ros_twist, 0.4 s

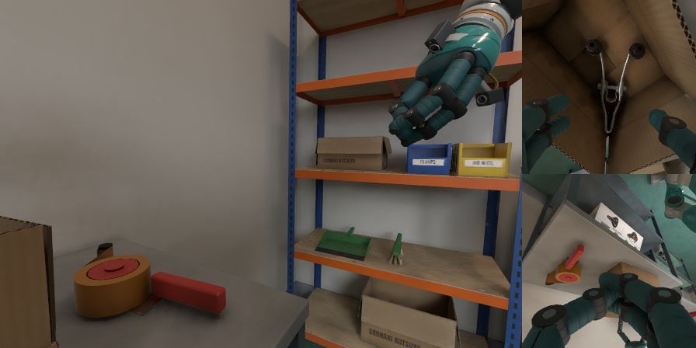R 379 -345 270, 14 62 -77, -97 24 1, 0, tips 0 1 142, 12 -1 144, -12 -1 144. L 416 153 213, -1 -17 -99, 100 -2 -1, 77, tips 0 48 146, 12 -46 147, -12 -46 147. Base. Camera 186 -44 246, 88 -47 -9, -47 -88 0

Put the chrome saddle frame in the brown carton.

right_twist: {linear: {x: 0.000, y: 0.000, z: 0.000}, angular: {x: 0.00, y: 0.00, z: 0.00}}
right_gripper: {position: 0.000}
right_thumb: {thumb_x: 0.000, thumb_y: 0.000, thumb_z: 0.000}
right_index: {index_x: 0.000, index_y: 0.000, index_z: 0.000}
right_middle: {middle_x: 0.000, middle_y: 0.000, middle_z: 0.000}
left_twist: {linear: {x: 0.020, y: -0.041, z: -0.143}, angular: {x: -0.24, y: 0.01, z: -0.05}}
left_gripper: {position: 0.080}
left_thumb: {thumb_x: 0.000, thumb_y: 0.007, thumb_z: 0.001}
left_index: {index_x: 0.000, index_y: -0.005, index_z: 0.000}
left_middle: {middle_x: 0.000, middle_y: -0.006, middle_z: 0.000}
cmd_vel: {linear: {x: 0.000, y: 0.000}, angular: {z: 0.000}}
